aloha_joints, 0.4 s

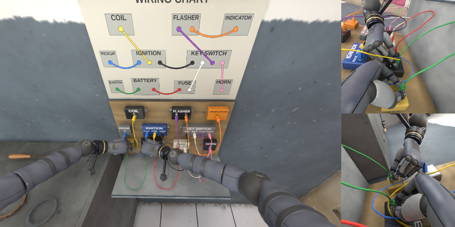R joints 49 10 -81 63 -61 1 77, 609 134 117, 65 33 -69, 2 90 44, 1, tips 16 32 126, 17 52 126, 7 45 63, -11 43 56, -22 41 51. L joints 47 49 -70 74 -49 32 56, 610 229 116, 62 -16 -77, 4 98 -17, 0, tips 17 -38 124, 16 -58 125, 7 -45 63, -10 -43 56, -22 -42 51. Torso joints 818. Base. Head 0 39. Camera 124 -2 743, 79 -1 -62, -1 -100 0
[0.826, 0.861, -1.225, 1.288, -0.853, 0.561, 0.982, 0.00, 0.017, -0.038, 0.124, 0.016, -0.058, 0.125, 0.007, -0.045, 0.063, -0.010, -0.043, 0.056, -0.022, -0.042, 0.051, 0.859, 0.170, -1.410, 1.106, -1.068, 0.019, 1.347, 0.01, 0.016, 0.032, 0.126, 0.017, 0.052, 0.126, 0.007, 0.045, 0.063, -0.011, 0.043, 0.056, -0.022, 0.041, 0.051, 0.818, 0.000, 0.000, 0.000, -0.008, 0.672]

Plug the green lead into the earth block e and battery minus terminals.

[0.829, 0.862, -1.217, 1.283, -0.852, 0.553, 0.975, 0.00, 0.018, -0.066, 0.111, 0.022, -0.030, 0.111, 0.007, -0.045, 0.064, -0.010, -0.043, 0.055, -0.022, -0.042, 0.051, 0.857, 0.172, -1.390, 1.095, -1.074, 0.023, 1.338, 0.00, 0.019, 0.072, 0.108, 0.023, 0.019, 0.108, 0.006, 0.045, 0.063, -0.011, 0.043, 0.056, -0.021, 0.041, 0.052, 0.818, 0.000, 0.000, 0.000, -0.008, 0.673]
